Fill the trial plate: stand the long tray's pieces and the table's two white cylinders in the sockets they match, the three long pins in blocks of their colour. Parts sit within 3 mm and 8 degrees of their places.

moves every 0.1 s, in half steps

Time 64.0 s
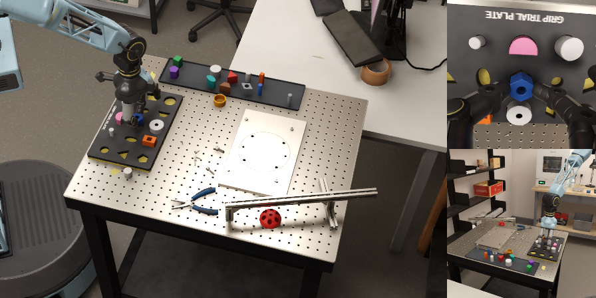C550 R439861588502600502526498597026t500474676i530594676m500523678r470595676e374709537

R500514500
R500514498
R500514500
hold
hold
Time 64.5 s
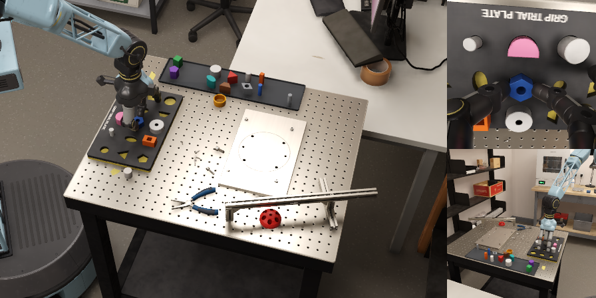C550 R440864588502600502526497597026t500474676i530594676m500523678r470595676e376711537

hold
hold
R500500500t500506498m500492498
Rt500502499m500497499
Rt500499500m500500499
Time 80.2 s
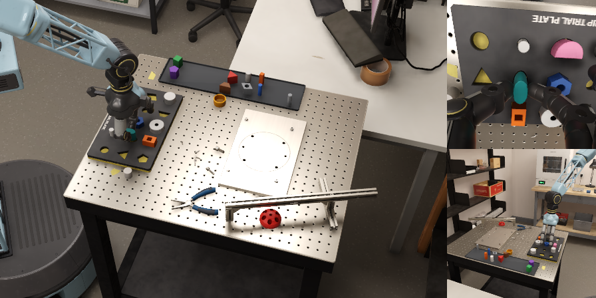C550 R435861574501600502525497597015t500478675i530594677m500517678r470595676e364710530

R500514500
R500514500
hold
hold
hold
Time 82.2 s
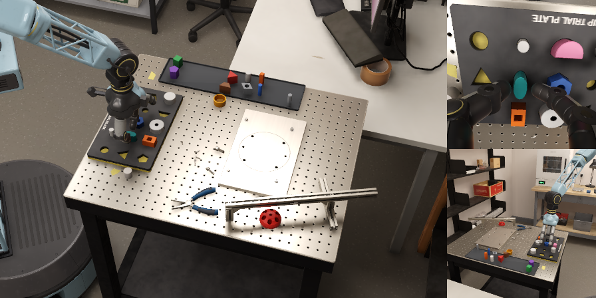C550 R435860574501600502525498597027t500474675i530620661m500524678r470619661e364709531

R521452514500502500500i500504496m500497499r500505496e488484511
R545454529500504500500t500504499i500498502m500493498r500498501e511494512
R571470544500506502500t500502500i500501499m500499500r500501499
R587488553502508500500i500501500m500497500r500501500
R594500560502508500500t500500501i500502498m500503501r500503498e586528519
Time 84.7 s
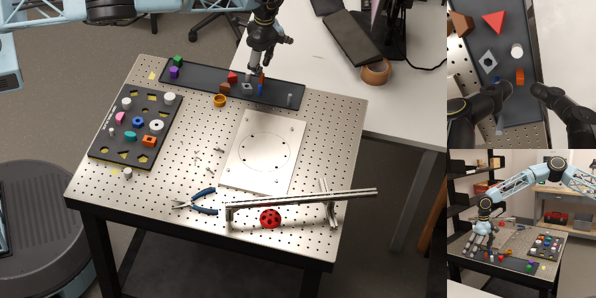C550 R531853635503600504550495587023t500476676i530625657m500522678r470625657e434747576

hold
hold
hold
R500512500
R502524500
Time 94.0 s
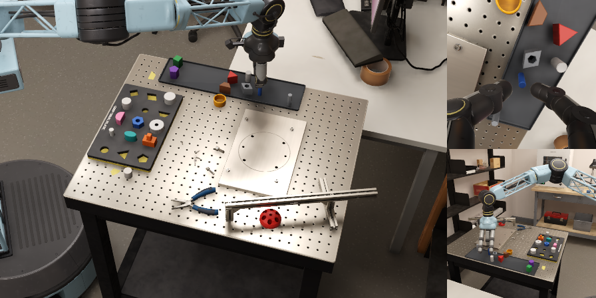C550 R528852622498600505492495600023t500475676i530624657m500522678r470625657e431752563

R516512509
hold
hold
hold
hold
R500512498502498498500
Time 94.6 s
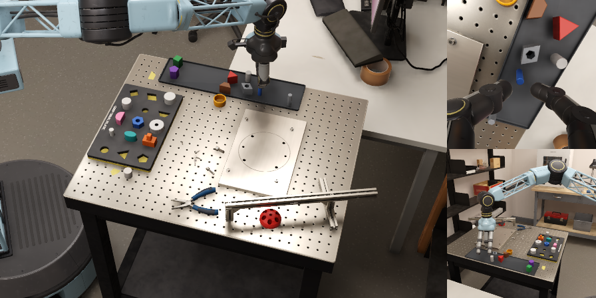C550 R530853623499600505492495600023t500475676i530624657m500522678r470625657e432753565

R500524498
R500530498
R500524500t500502500m500499500
R498518500t500505500m500495500
R498514500
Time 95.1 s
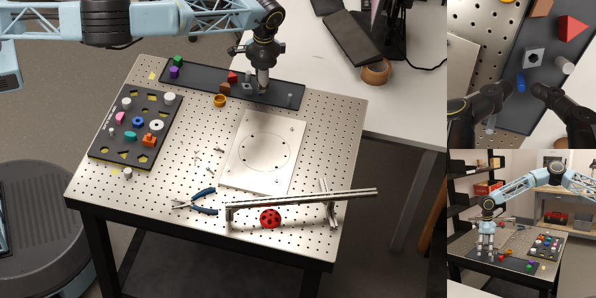C550 R530859623500600506491494599021t500477676i530624657m500521678r470625657e433755565

Rt500505500m500495500
Rt500505500m500495500
Rt500505500m500495500
Rt500505500m500495500
Rt500501500m500497499
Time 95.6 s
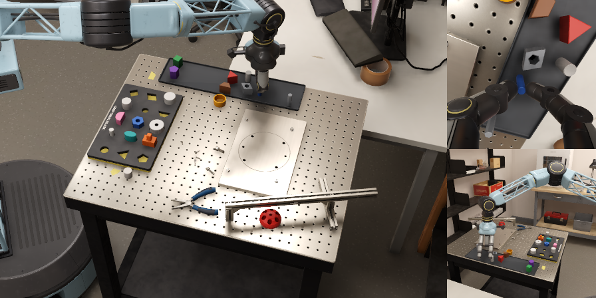C550 R529860623500600506491494599009t500483676i530624657m500515679r470625657e433756565

R500500500t500503498i500497503m500493497r500496503
Rt500506497i500493506m500489495r500493506
R500494500t500507497i500493506m500489495r500492506
R500482500t500508497i500492506m500488495r500492506
R500464500i500492506r500492506
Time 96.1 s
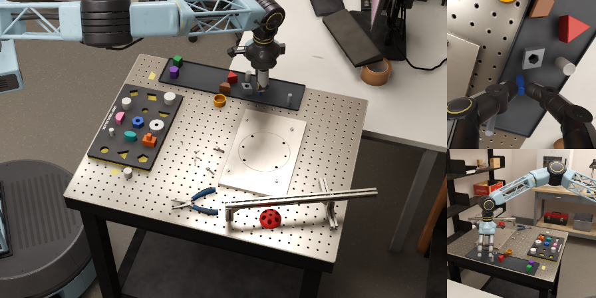C550 R530859623500600506491494599007t500483676i530617663m500514678r470616664e433755565

R500448500i500492506m500489496r500492505e489478496
R485442495500498500500i500492505r500492505e480470484
R457452482500496500500i500492505r500492505
R426468470500492500500i500492505r500492505
R406484462502490502500i500492505r500492505e439450435
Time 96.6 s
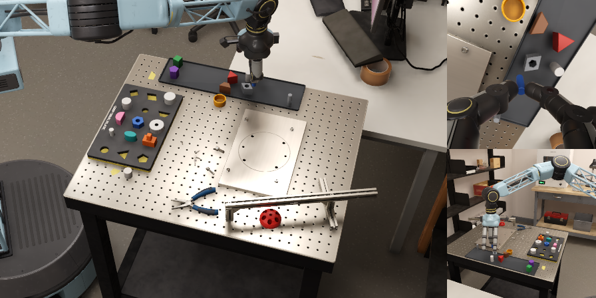C550 R522847620501600505488495599007t500484676i530605672m500514678r470604672e426745559

R396496461502488502500i500494503r500492504e434456430
R393500457502488502500e430460431
R391500457500488502500e430458437
R391500457500488502500i500497501r500498501e428462441
R393500459501488504500e427464446
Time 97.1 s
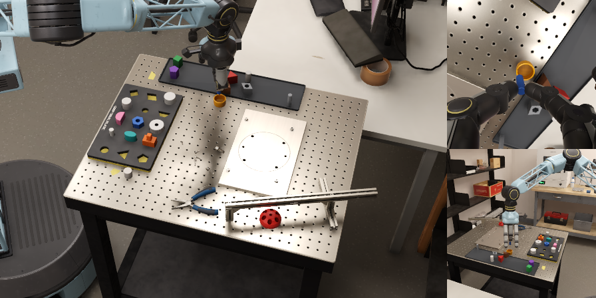C550 R495847610501600506478494597007t500484676i530598675m500514678r470596676e408734543

R391500457501490504500i500496501e424466449
R391498459503490504500e420466451
R391500457502488502500e419468454
R393500457500488502500e418470458
R393500459500488502500e416474460
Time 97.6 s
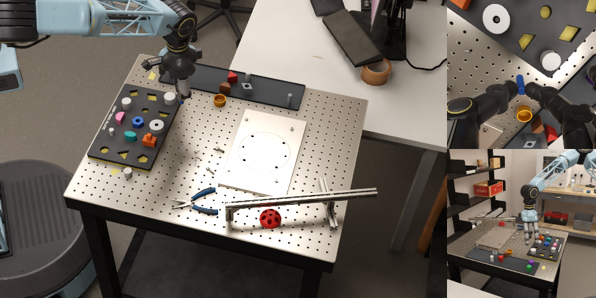C550 R468847599500600506468494595007t500484676i530594676m500514678r470595676e387725531

R393500459501488504500e415476463
R393500457501488504500e411476466
R400506462500490502500e418480470
R415516467500490502500
R442520477
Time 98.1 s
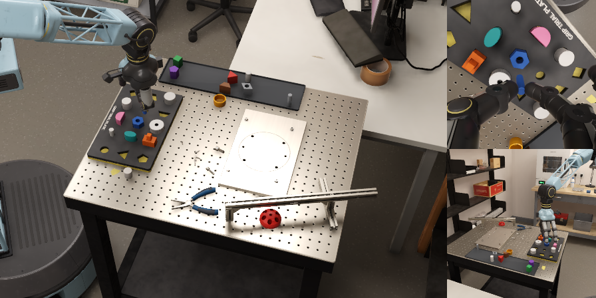C550 R443848589499600506459494591007t500484676i530594676m500514678r470595676e366719523

R473518489
R493512497
R500506502
hold
hold
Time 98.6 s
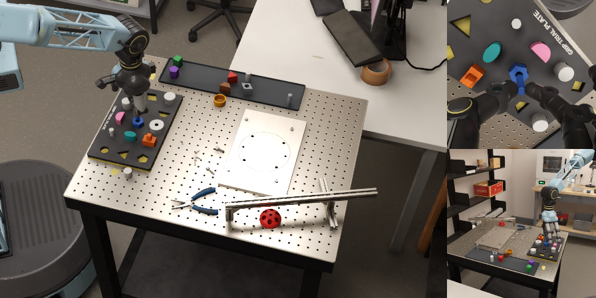C550 R439851588498600506459493591007t500484676i530594676m500514678r470595676e365719522

R500506500
R500512498
R500514498
R500514500502500500500
R500518500
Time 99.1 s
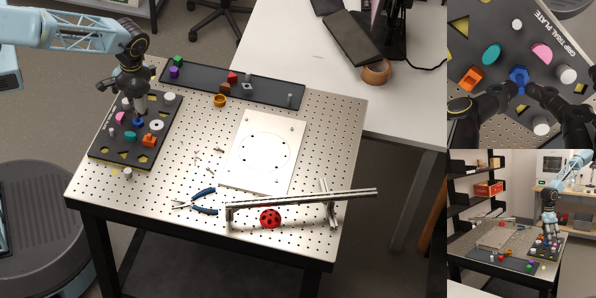C550 R439853588497600507459493591007t500484676i530594676m500514678r470595676e366720522

R500524500
R500528500e515516495
R500526502e515518495
R500518500e509512496
hold
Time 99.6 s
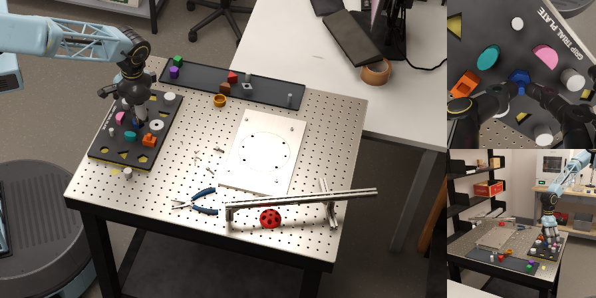C550 R440859588497600507459492591007t500484676i530594676m500514678r470595676e369724521

hold
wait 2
Rt500504499m500494498
Rt500501500m500499500
Rt500499500m500501500
hold
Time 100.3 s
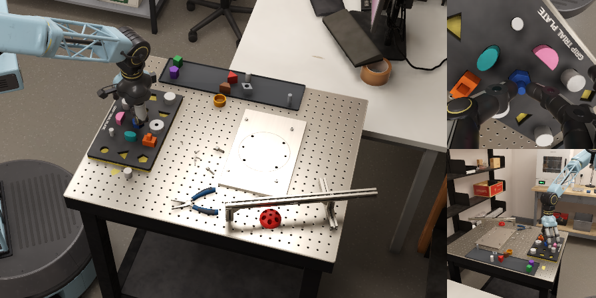C550 R440859588498600507459492591010t500482676i530594676m500516678r470595676e369724521

Rt500499500m500501500
Rt500498500i500502499r500502499
Rt500494500i500506498m500505500r500505497
Ri500518491r500516491
Rt500496500i500520489r500520488
Ri500517489r500519488
R500496500i500513490r500513491
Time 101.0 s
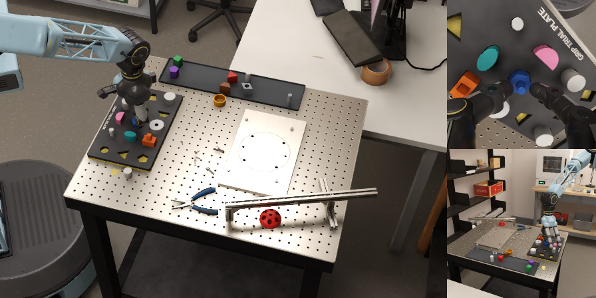C550 R440859588498600507459492591021t500477676i530615665m500521678r470615665e369724521

R500488500i500509492r500508493
R500478500i500506495r500505496
R500468500i500503497r500503497
R514466507500496500500t500497500m500503500
R537468523498492500500t500494500i500501499m500507500e525500511
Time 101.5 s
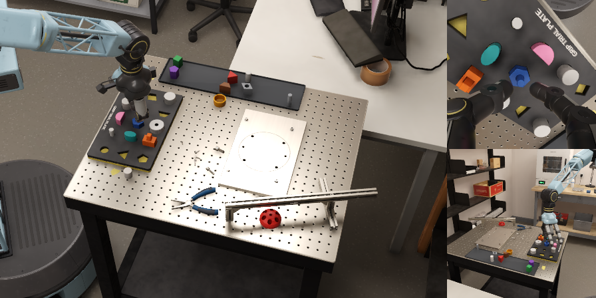C550 R440853588498600507458492590022t500476676i530624658m500521678r470622660e367721522

R565480537498490500500t500492500m500508500r500504496e559514516
R584490550498488500500e581524524
R591498554498488498500e590530530
R593500554498486498500
R593500554498486498500
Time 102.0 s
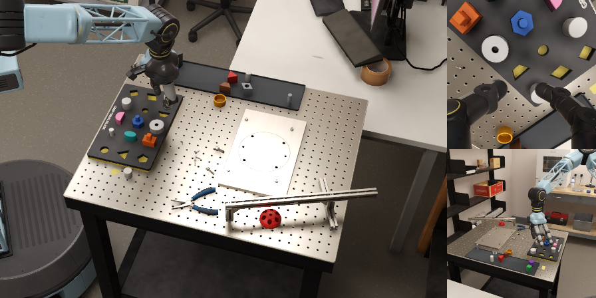C550 R460851600497600505449494586037t500469676i530625657m500529678r470622660e386727528

R591502554500486498500e582534540
R591500554500486498500e578536541
R591500553497488496500e576538543
R593500552497488496500
R593502554497486496500
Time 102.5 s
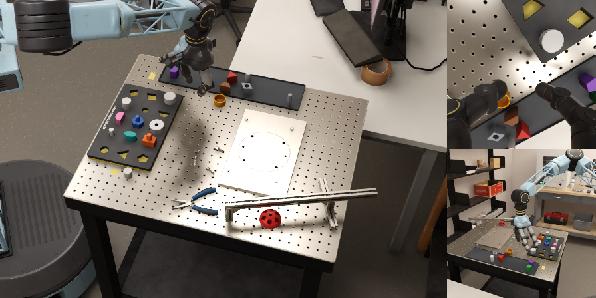C550 R483851613497600504439495579038t500468676i530625657m500529678r470622660e406737539

R593504554500486498500e571538555
R591508554499486496500e569544555
R575518544497488496500e557544547
R551530530497492496500
R525530513500496498500
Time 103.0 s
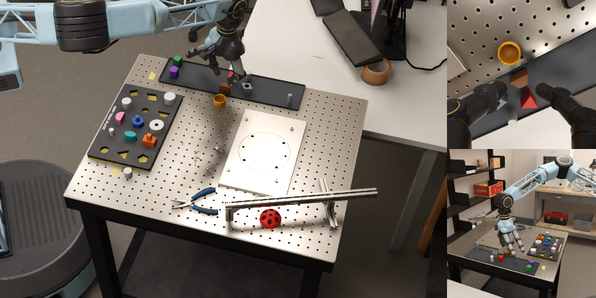C550 R503854625497600502431496572038t500468676i530625657m500529678r470622660e422747551

R509518504
hold
R498498500500498498500
hold
hold
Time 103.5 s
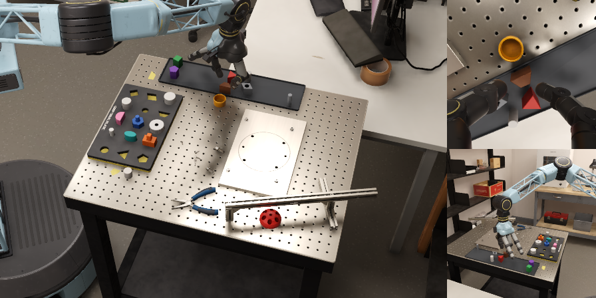C550 R504857625498600502430497571038t500468676i530625657m500529678r470622660e423749552

R500512500
R500524498500502500500
R500532498
R500528498
R500522500
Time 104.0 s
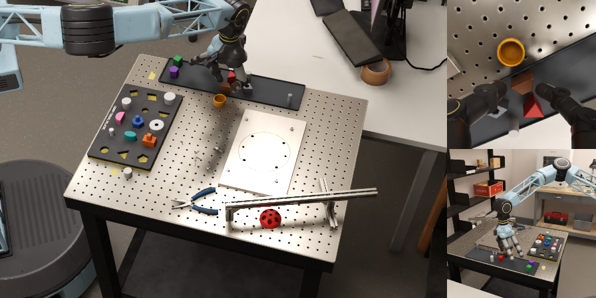C550 R504862625498600503430497572038t500468676i530625657m500529678r470622660e425751552

R500514502t500502500m500497500r500503497
R500508500t500505500m500494500
R500504500t500505500
Rt500505500m500494500
Rt500502500m500499500
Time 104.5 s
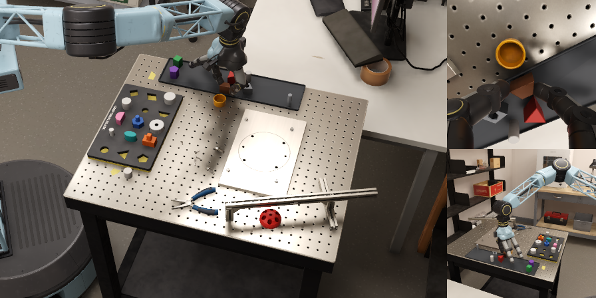C550 R505864625498600503430497572029t500473676i530625657m500524679r470621660e425752552

Rt500503499i500498502m500494498r500503498
Rt500504498i500493506m500493497r500499501
Rt500505498i500493506m500492497r500496503
Ri500492506r500494505
Ri500492506m500493498r500494504
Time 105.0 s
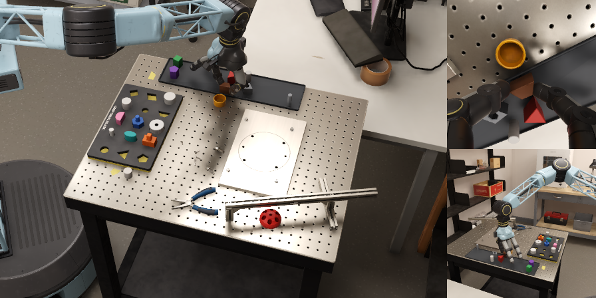C550 R505864625498600502430497572027t500473676i530618663m500523678r470618663e425752552

R500494500i500492506r500494504
R500484500i500492505r500495504
R500466500i500494504r500493505e491486496
R500448500i500495503r500495503e487478495
R495446497500512500500r500499500e483468495
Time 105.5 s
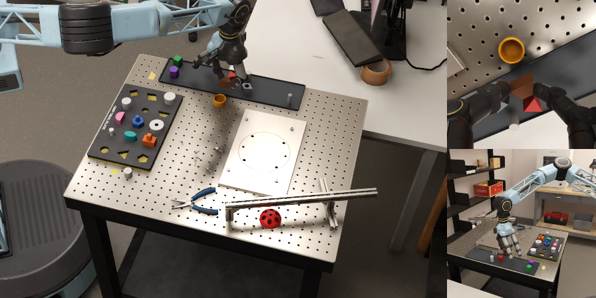C550 R505856625498600503431497572027t500473676i530606670m500523678r470608670e424749552

R486458493500536500500r500499500e479460496
R475474487500558500500r500497502e473454496
R465484481500570500500e466450493
R457490478500574500500e464448493
R457494478500576500500e464448495
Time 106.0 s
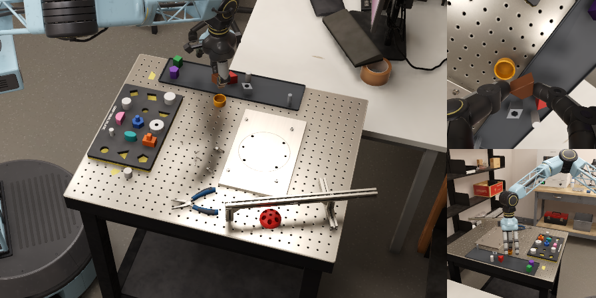C550 R497851621500600503478497597027t500473676i530606671m500523678r470606671e416737551

R456498476500578502500e465446499
R456500476500578502500e466448505
R456498476500576502500e465446507
R456498476500576500500e464448512
R456498476500576500500e464446516
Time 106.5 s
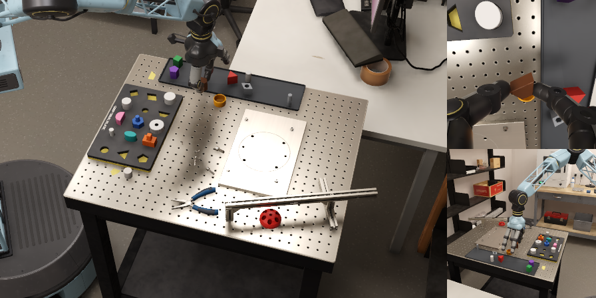C550 R486851615502600502544497590027t500473676i530606671m500523678r470605671e407723552

R457500478500576500500e465448520
R459498478500578502500
R458500476500578502500
R457498478500576500500
R457498478500576500500e467452529
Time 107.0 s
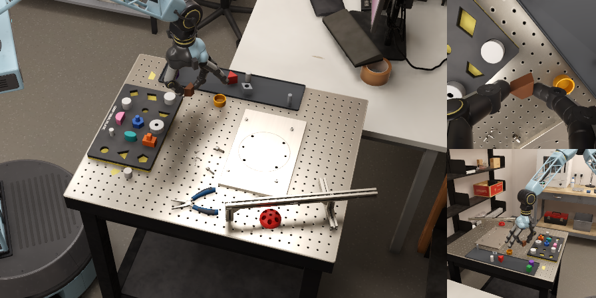C550 R475851610503600501591497542027t500473676i530606671m500523678r470605671e399710559

R457498478500576500500e469458529
R458500476500576502500
R456500476500576502500
R456498476500576500500
R456500476500576500500e473464538
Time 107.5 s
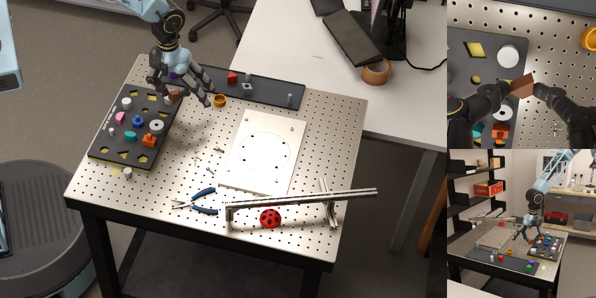C550 R464851604503600499597497476027t500473676i530606671m500523678r470605671e391699569

R457504478500576500500e476470534
R463510481500572500500e486478532
R472516483500564500500
R481522490500546500500
R491528496500522500500
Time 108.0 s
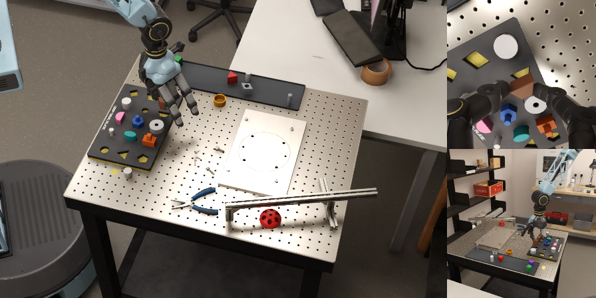C550 R457855600503600498571497430027t500473676i530606671m500523678r470605671e388694576

R496528501
R500524500
R500514500
hold
hold
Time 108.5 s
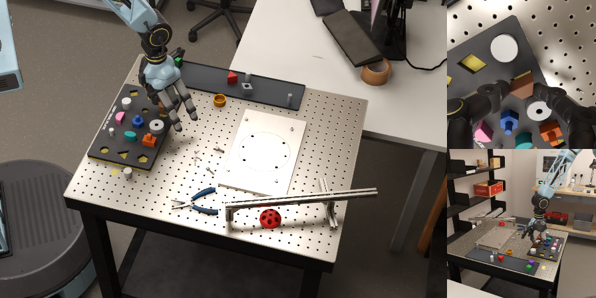C550 R457859600503600498571497429027t500473676i530606671m500523678r470605671e392696577

R500500500
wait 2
R500506500
R500512498
R502514498
R502512500
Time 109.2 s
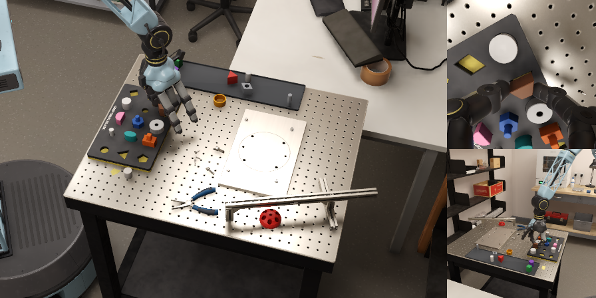C550 R457861599502600498571497429027t500473676i530606671m500523678r470605671e393697577

R500512500
R500514500
hold
R500504500
hold
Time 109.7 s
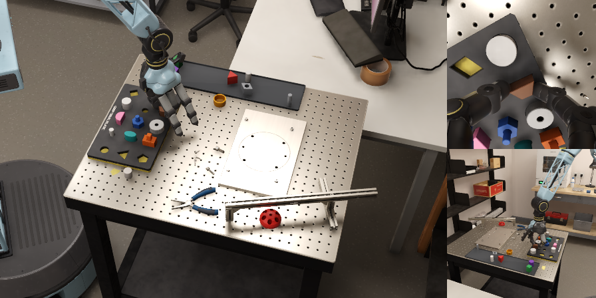C550 R457864599503600498571497430027t500473676i530606671m500523678r470605671e395698577

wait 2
Rt500502499m500497499
Rt500499500m500499500
Rm500501500
hold
Rt500499500m500501500
Rt500498500m500501500
Rt500494500i500501499m500505500r500501499
Ri500510494m500506500r500510493
Rt500497500i500514490r500514490
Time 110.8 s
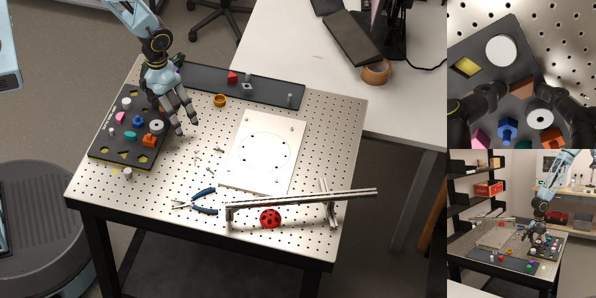C550 R457864599503600498571497430038t500467676i530609669m500529678r470608670e395698577

Ri500513490m500502500r500514490
R498494500i500509493r500510492
R498486500i500506495r500506495
R500472500i500503497e480488494
R500460500i500502498r500502498e470482492
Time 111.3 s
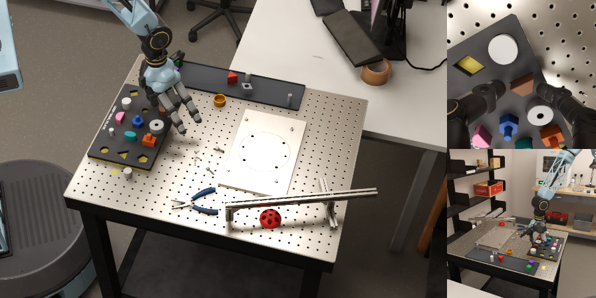C550 R457861600503600498571497429041t500467676i530623658m500531678r470623658e393697577

R515454505500492500500m500499500
R540458516500478500500t500503500i500499501m500495499r500499501
R570472530500464500500t500501500i500501500m500498500r500501500
R590488538500454500500t500501500i500500501m500498500e547540482
R599498543500452500500t500501500i500500499m500501500e561554479
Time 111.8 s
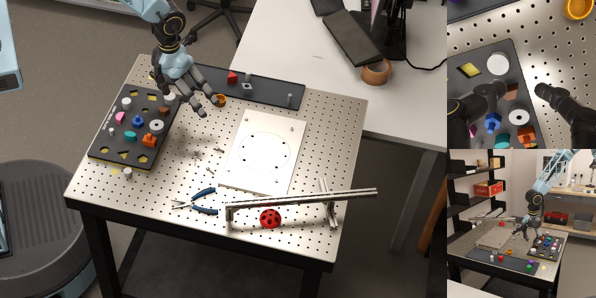C550 R469853605503600498585496447037t500468676i530625657m500528678r470625657e394698575

R603502544500452500500e564560483
R603502544500452500500i500501499r500502498e565560490
R602500546500450498500e564562495
R601500544500450498500e563564497
R601500544500452498500e562568501
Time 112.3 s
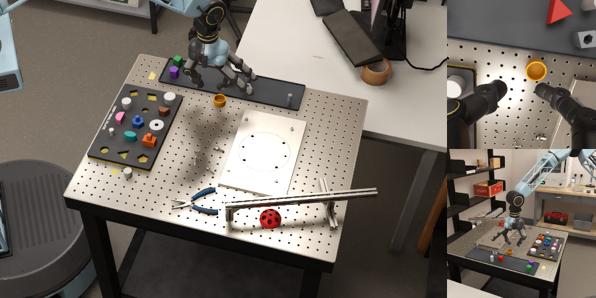C550 R494853616503600500599497487037t500469676i530625656m500529678r470623659e411714571

R601502544500452498500e563570507
R601502544500452498500e562572514
R588508539500456498500e556568515
R568516531499466496500
R541518518499480496500
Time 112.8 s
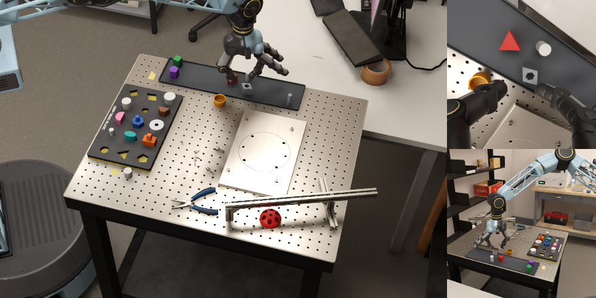C550 R517854625503600501597497526037t500469676i530625657m500529678r470623659e426732574

hold
R502502502502498498500
hold
hold
R500512500
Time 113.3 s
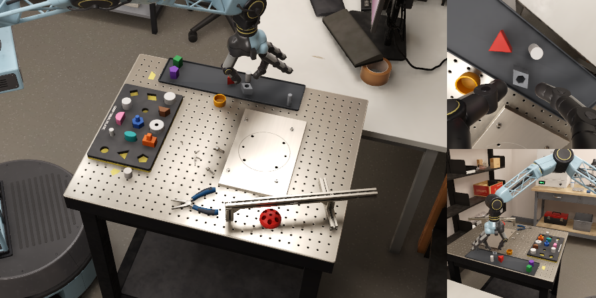C550 R520856627504600501595496530037t500469676i530625657m500529678r470623659e427734574

R500524498
R500534498
R500536500t500501500m500499500r500502498
R500530500t500505500m500495500
R500522500
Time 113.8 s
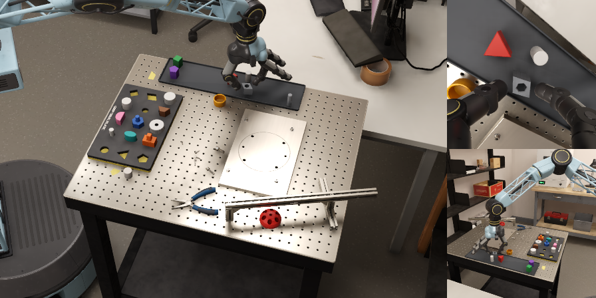C550 R520863626504600501595496530034t500470676i530625657m500527678r470622659e429737575

R500510500t500504500m500496500
Rt500504500m500495500
Rt500504500
Rt500504500m500496500
Rt500499500m500499500
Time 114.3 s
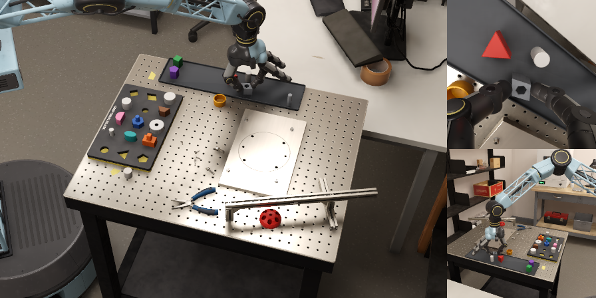C550 R520864626504600501595496530023t500475676i530625657m500522678r470622659e429738575

Rt500502499i500498502m500495498r500502498
R500500500t500505498i500494505m500491497r500498501
R500494500t500508498i500493506m500489496r500494505
R500480500i500492506r500492506e495496495
R500462500i500492506m500490497r500494504e489486494
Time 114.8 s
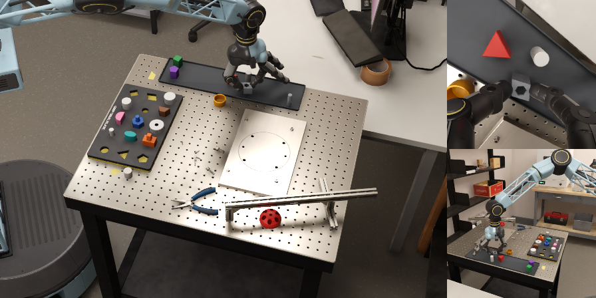C550 R520863626504600501595496530021t500476676i530618663m500520677r470614666e429737575

R500444500t500507498i500492506r500496503e485476497
R483440497i500492505r500499500e474460495
R454450493500502500500i500492505m500489496r500501499e463448487
R422470490500504500500i500492505e451438482
R401486486500506500500i500492505r500495503e444434479
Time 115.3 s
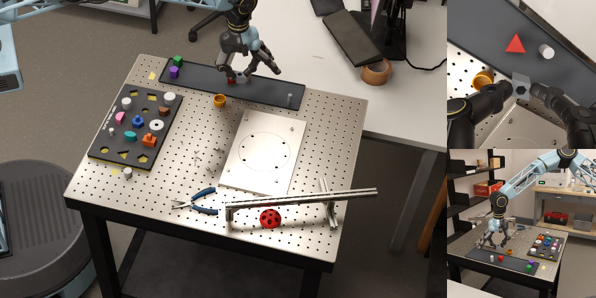C550 R512851625505600501596495529020t500477676i530606671m500520678r470608670e421726572

R389496487500508502500i500492504e441434480
R385498485500508502500i500493503e437436484
R385498485500506502500e438438488
R387500485500506502500i500497502r500498501e437442493
R387500485500508502500e438444497
